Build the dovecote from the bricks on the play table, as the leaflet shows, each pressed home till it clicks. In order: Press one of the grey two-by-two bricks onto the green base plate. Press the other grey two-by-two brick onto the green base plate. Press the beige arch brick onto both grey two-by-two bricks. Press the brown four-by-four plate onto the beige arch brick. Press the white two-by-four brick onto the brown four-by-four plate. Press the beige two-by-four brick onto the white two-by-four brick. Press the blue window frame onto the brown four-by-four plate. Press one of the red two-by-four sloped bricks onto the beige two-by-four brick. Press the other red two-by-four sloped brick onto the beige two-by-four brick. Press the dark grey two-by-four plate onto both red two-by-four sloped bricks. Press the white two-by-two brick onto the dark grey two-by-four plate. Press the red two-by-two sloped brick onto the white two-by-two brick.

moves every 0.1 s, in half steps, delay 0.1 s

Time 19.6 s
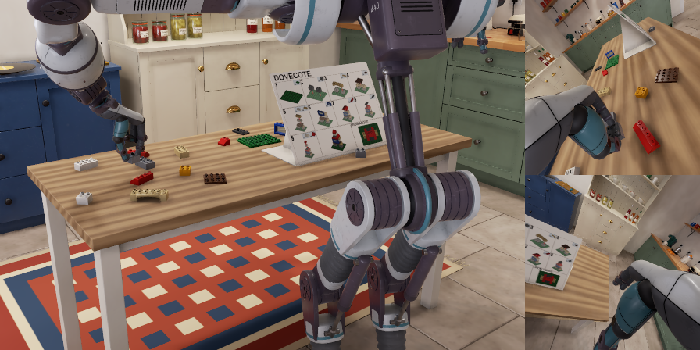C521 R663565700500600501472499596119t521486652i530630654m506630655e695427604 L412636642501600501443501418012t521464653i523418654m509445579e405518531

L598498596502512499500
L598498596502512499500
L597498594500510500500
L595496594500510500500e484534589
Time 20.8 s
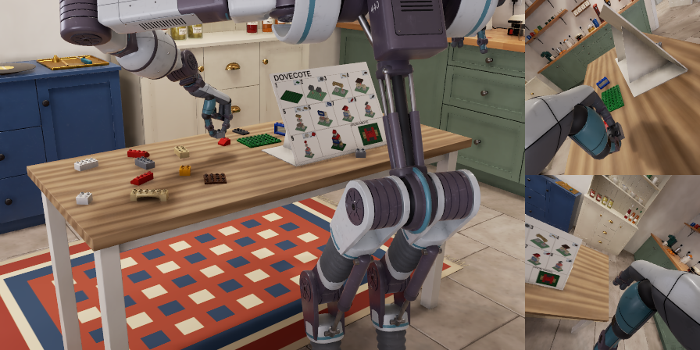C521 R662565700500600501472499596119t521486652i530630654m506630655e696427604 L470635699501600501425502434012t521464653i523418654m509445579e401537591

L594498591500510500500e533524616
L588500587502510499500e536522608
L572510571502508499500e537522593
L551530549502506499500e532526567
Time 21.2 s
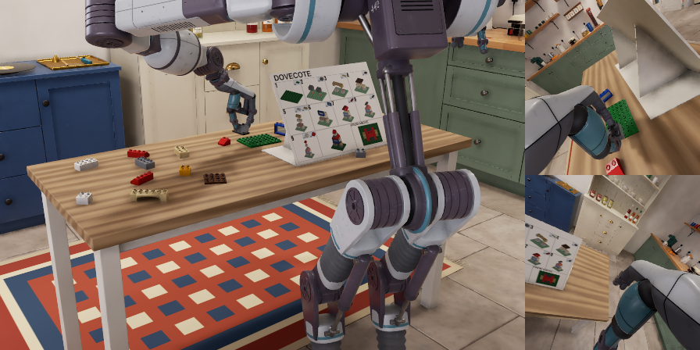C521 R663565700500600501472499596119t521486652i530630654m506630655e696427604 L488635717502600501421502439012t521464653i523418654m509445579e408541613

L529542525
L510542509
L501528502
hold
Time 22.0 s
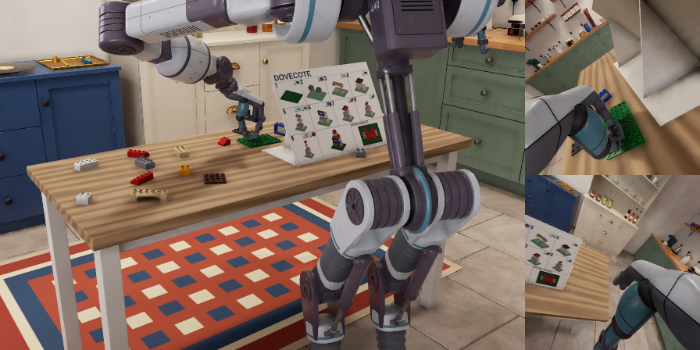C521 R663565700500600501472499596119t521486652i530630654m506630655e696427604 L492643720502600501420502440012t521464653i523418654m509445579e411546618

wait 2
L499506496
L500510494501498502500
L500512494
L501508497
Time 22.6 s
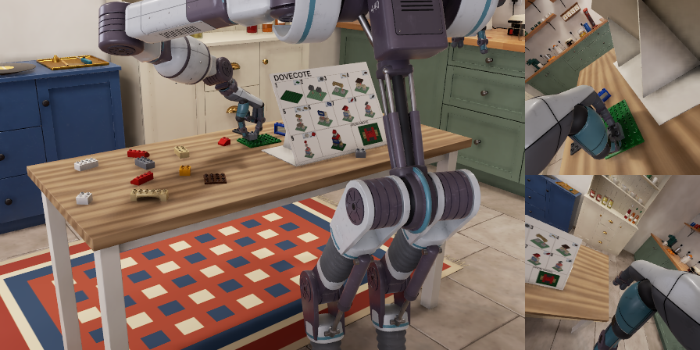C521 R663565700500600501472499596119t521486652i530630654m506630655e696427604 L492645719501600502420502440012t521464653i523418654m509445579e411546618

L500506500
L500504500
hold
hold
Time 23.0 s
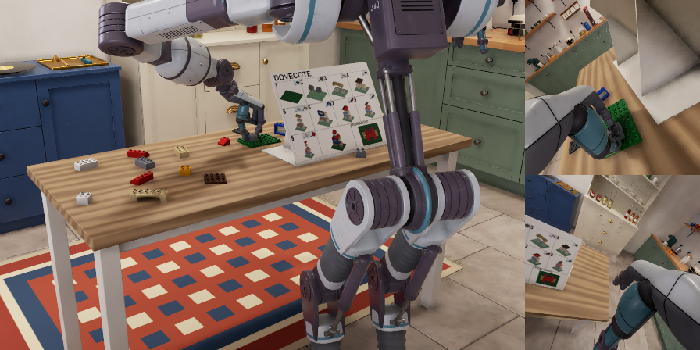C521 R663565700500600501472499596119t521486652i530630654m506630655e696427604 L492645719501600502420502440012t521464653i523418654m509445579e411547618

L500504500
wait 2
L500506500
L500512500
L500514500
L499516498
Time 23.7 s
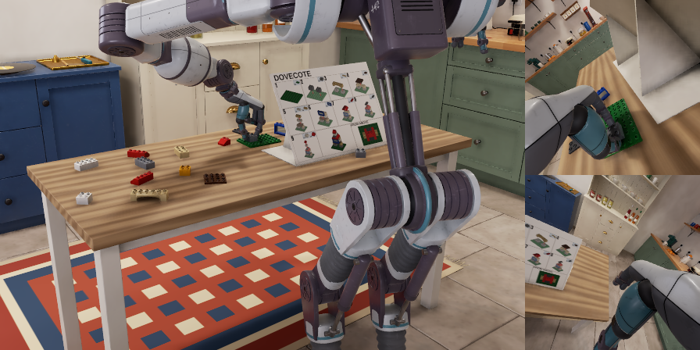C521 R663565700500600501472499596119t521486652i530630654m506630655e696427604 L491646719501600502420502440012t521464653i523418654m509445579e412547618

L500516500
L500518500
hold
L497518499
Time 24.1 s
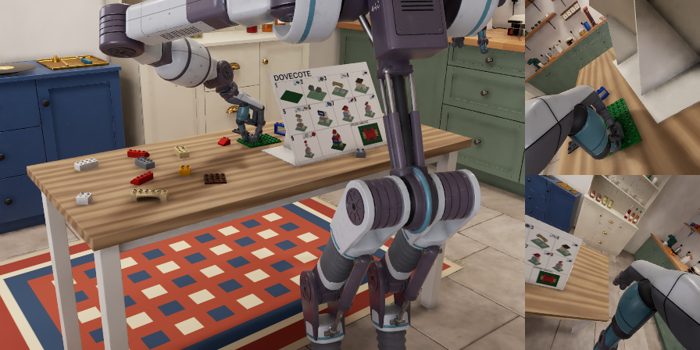C521 R663565700500600501472499596119t521486652i530630654m506630655e697427604 L492646719501600502420502440012t521464653i523419654m509445579e412548618

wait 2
L500514500t501488497i502511497
L500510500t500501500i500501500
L500506500i500499500
L498502501
L498498501t500501500i500499500
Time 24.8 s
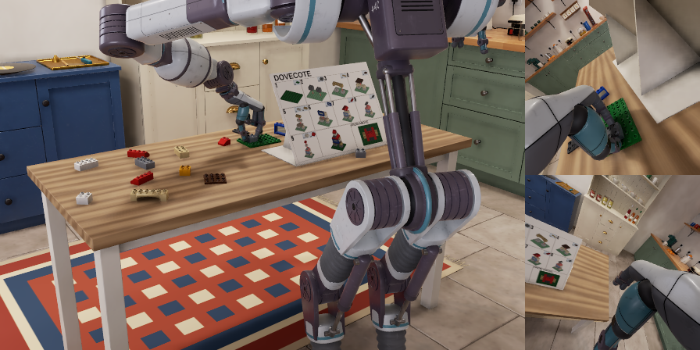C521 R663565700500600501472499596119t521486652i530630654m506630655e696427604 L492646719501600502420502440015t521466653i523417654m509445579e412548618

L500494500
L500476500t500505500i499496500m500500501e496484500
L502454499t501511500i499490500m500501507e493474498
L504418499500502500500t501511500i499490500m500502509e486460490
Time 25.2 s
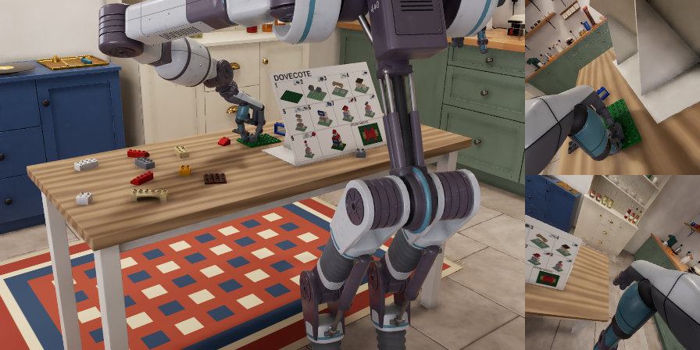C521 R663565700500600501472499596119t521486652i530630654m506630655e696427604 L491643719501600502420502440019t521469653i522414654m509445580e411545617

L507392497500504500500t500507500i499495500m500501509e484452487
L517372494502506499500m500499507e484446487
L528368489503508501500e488446492
L537370486501508502500e490446495
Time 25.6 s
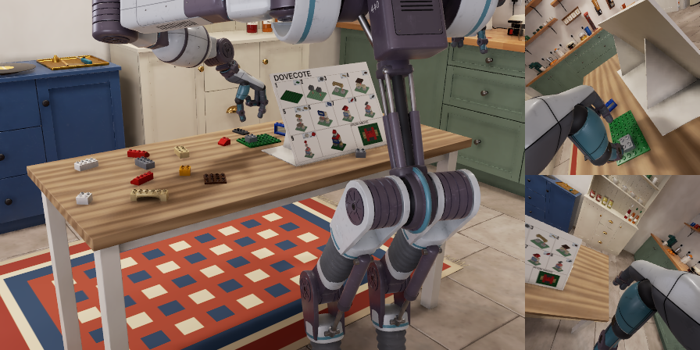C521 R663565700500600501472499596119t521486652i530630654m506630655e696427604 L495618718501600503418503443032t521478653i521406654m509446591e408535615

L544370488501508502500m500500501e495448504
L550374485503510501500e499452509
L556376483503512501500m500500501e504454516
L564380478503512501500e508454522
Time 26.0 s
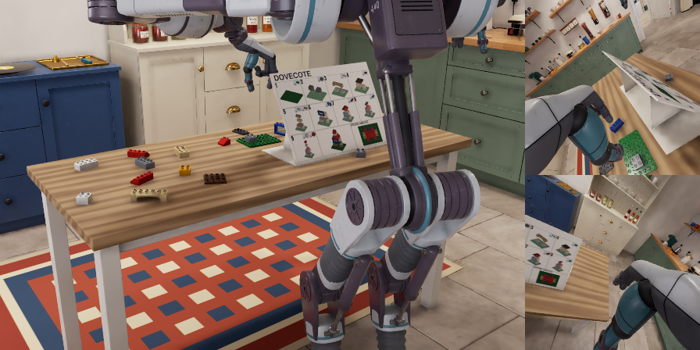C521 R663565700500600501472499596119t521486652i530630654m506630655e696427604 L502596716499600506415502447032t521478653i521406654m509446592e407525616

L574386476503512501500e511454528
L588400471503514503500e517456539
L599414469505514502500e525462550
L613438464505516502500e531466559
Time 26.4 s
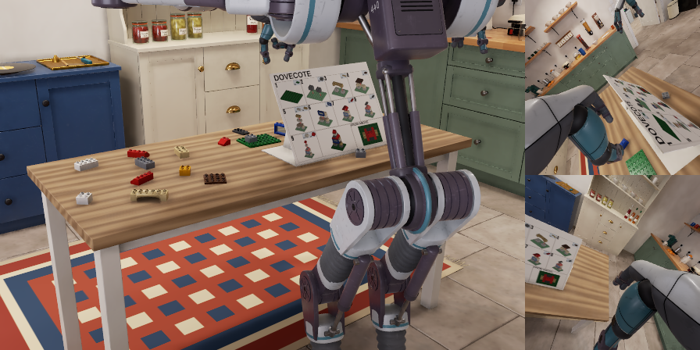C521 R663565700500600501472499596119t521486652i530630654m506630655e696427604 L518574710498600508411502455032t521478653i521406654m509446593e410516623

L619466459505518502500e535476566
L623502458505520502500e543490574
L621534457507520502500e548508576
L610564458506520500500e548526572
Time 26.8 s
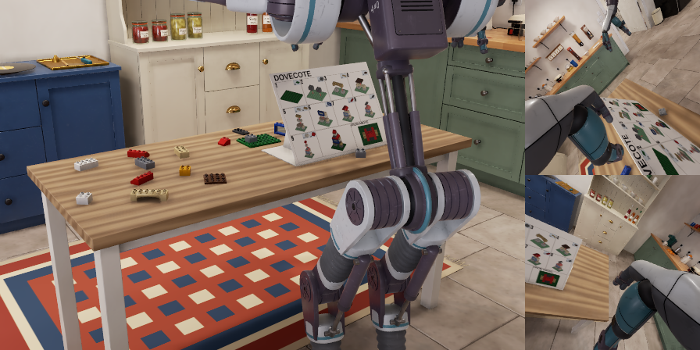C521 R663565700500600501472499596119t521486652i530630654m506630655e696427604 L542569702497599513406502467032t521478653i521406654m509446593e419513638

L601582462506518500500
L587598465506518500500
L579608466506516500500
L569614468506516500500e547576544
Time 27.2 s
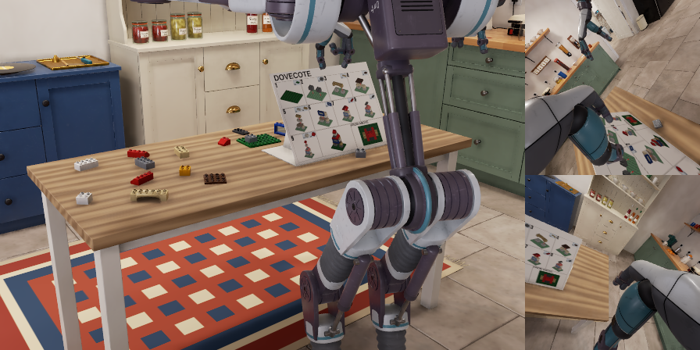C521 R663565700500600501472499596119t521486652i530630654m506630655e696427604 L562586695498598518402502479032t521478653i521406654m509446593e429524651

L563618470506516500500e546580538
L558622472508516499500e545588528
L552626474506514500500e542594521
L545622477506512500500e538590511
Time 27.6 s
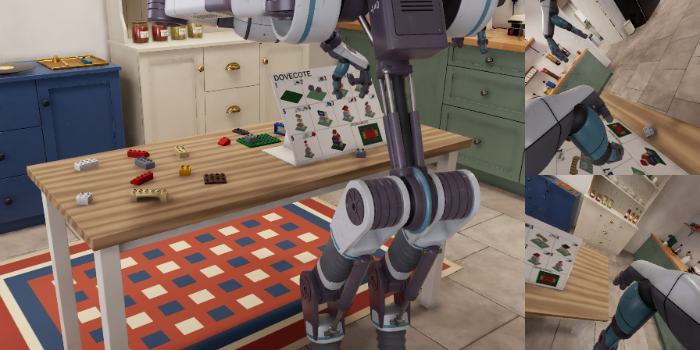C521 R663565700500600501472499596119t521486652i530630654m506630655e696427604 L575609689500598522401502490032t521478653i521406654m509446593e439540658

L537616480504510499500e534584504
L524600485504508499500
L512584491
L504560499502502499500
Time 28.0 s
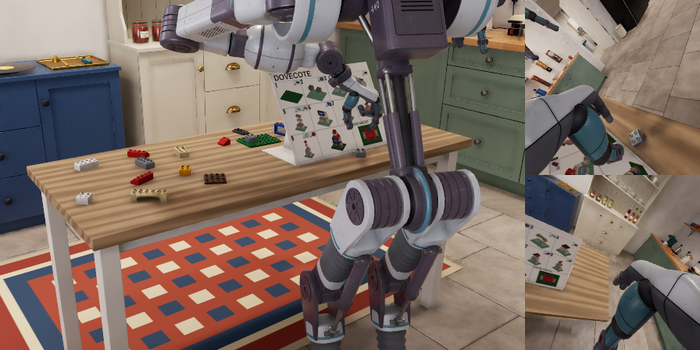C521 R663565700500600501472499596119t521486652i530630654m506630655e696427604 L582633686502597524400503497032t521478653i521406654m509446593e445555658

L500540500
L498520501
hold
hold
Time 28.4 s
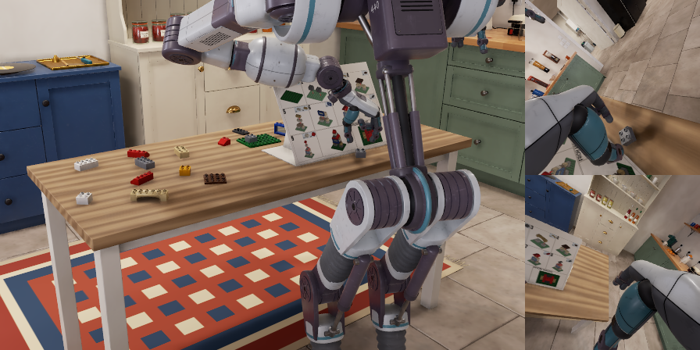C521 R663565700500600501472499596119t521486652i530630654m506630655e696427604 L582638686502597525400503497032t521478653i521406654m509446593e445559657

L500500500
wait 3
L499520498500504500500t500497500i500503500
L499538496t500495500i500505500
L499546496500504500500
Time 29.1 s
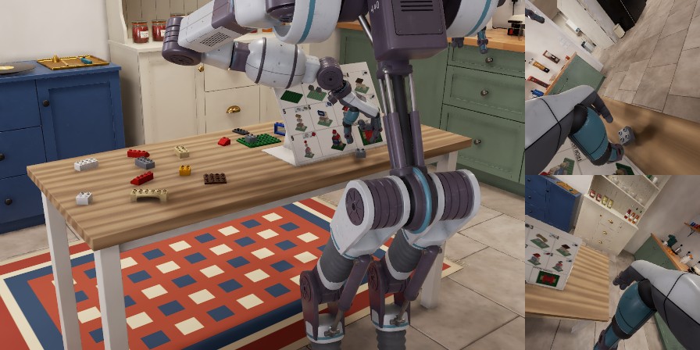C521 R663565700500600501472499596119t521486652i530630654m506630655e696427604 L582641685503597525400503499030t521477653i522408654m509446593e446560657

L499536498t500498500i500502500
L500520500t500490499i501509499m500500497
Lt500499500i500501500m499500500
Lt501495499i501506499m500500499
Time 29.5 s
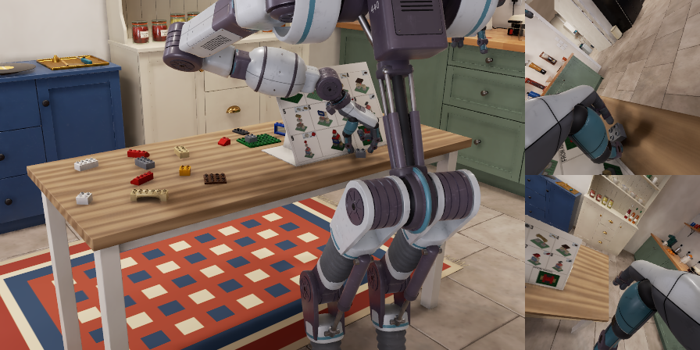C521 R663565700500600501472499596119t521486652i530630654m506630655e696427604 L582647685503597525400503500019t521470653i523415654m509446591e446563656

Lt500504501i499496501m500500502
hold
L500502500t500500501i500501501
Lt500495500i501506500
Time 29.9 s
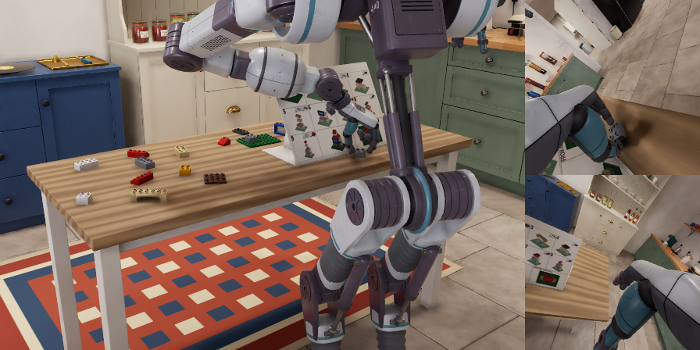C521 R663565700500600501472499596119t521486652i530630654m506630655e696427604 L582647685503597525400503500023t521472653i522412655m509446593e446563656

L500502500t500494500i501507500
Lt500494500i501507500
Lt500499500i500503500
Lt500492498i501509497m500500498
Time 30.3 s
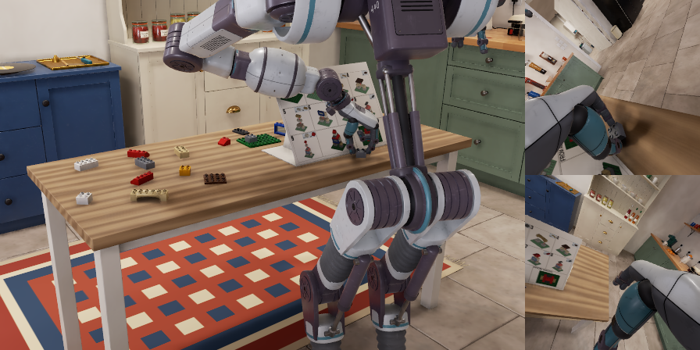C521 R663565700500600501472499596119t521486652i530630654m506630655e696427604 L582647685503597525400503500015t522467654i523418656m509446593e446563656

Lt501483495i502518494m500501496
Lt502475492i504524492
Lm500500496
L500502500t503476493m500500496
